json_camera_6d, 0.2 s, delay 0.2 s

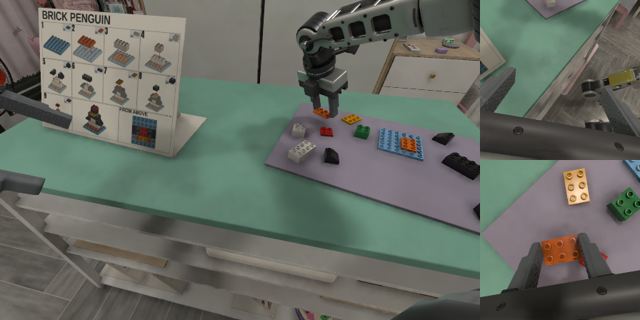R 232 -140 612, 37 57 74, 55 50 -67, 47. L -241 -16 279, 75 30 59, 25 70 -67, 110. Base. Camera 356, 0 -75 -67
{"right": {"position": [0.232, -0.140, 0.612], "rotation": [0.747, -0.652, 0.127, 0.552, 0.502, -0.666], "gripper": 0.047}, "left": {"position": [-0.241, -0.016, 0.279], "rotation": [0.611, -0.653, -0.447, 0.251, 0.696, -0.673], "gripper": 0.110}, "base": [0.000, 0.000, 0.000]}

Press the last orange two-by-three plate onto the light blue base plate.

{"right": {"position": [0.255, -0.136, 0.597], "rotation": [0.580, -0.729, 0.363, 0.775, 0.357, -0.521], "gripper": 0.037}, "left": {"position": [-0.241, -0.016, 0.279], "rotation": [0.612, -0.653, -0.447, 0.251, 0.696, -0.673], "gripper": 0.110}, "base": [0.000, 0.000, 0.000]}
